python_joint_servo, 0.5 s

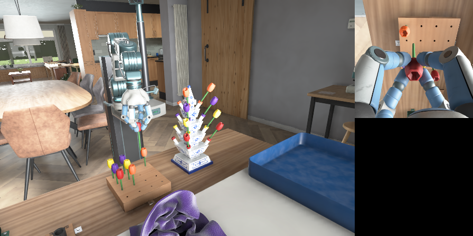R joints 44 -32 23 89 2 68 30, 586 -214 992, 1 -2 -100, 71 -70 2, 20, tips 0 -19 157, 19 0 157, 0 20 158, -20 0 157. Torso joints 583. Base. Camera 1374 -551 1306, -78 53 -32, 58 82 -5
arm.servo_j([0.772, -0.553, 0.396, 1.545, 0.043, 1.183, 0.520])
arm.gripper.move(0.020)
arm.move_thumb(0.000, -0.019, 0.157)
arm.move_index(0.019, 0.000, 0.157)
arm.move_middle(0.000, 0.020, 0.158)
arm.move_ring(-0.020, 0.000, 0.157)
torso.move(0.583)
base.move(0.000, 0.000, 0.000)

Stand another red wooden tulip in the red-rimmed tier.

arm.servo_j([0.704, -0.759, -0.010, 1.863, 0.260, 1.240, 0.550])
arm.gripper.move(0.005)
arm.move_thumb(0.000, -0.001, 0.148)
arm.move_index(-0.006, 0.000, 0.142)
arm.move_middle(0.000, -0.007, 0.141)
arm.move_ring(0.005, 0.000, 0.143)
